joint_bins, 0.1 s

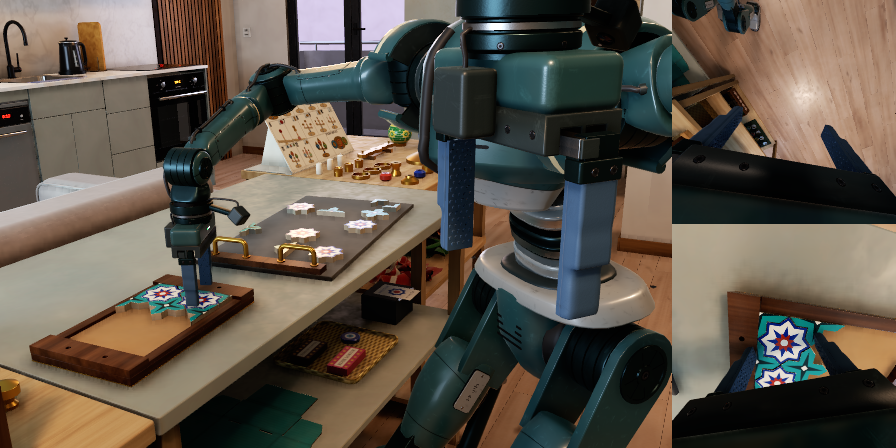R joints 80 59 -101 105 80 -73 72, 430 -290 48, 0 0 -100, 42 91 0, 81. L joints 1 109 12 99 111 -100 13, 358 472 339, 0 0 -100, 0 100 0, 110. Torso joints 387. Base. Camera 589 792 479, -34 -89 -29, -93 36 -3

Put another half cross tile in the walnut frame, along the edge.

130 137 129 133 129 126 125 98 128 128 128 128 128 128 128 255 128 128 128 128
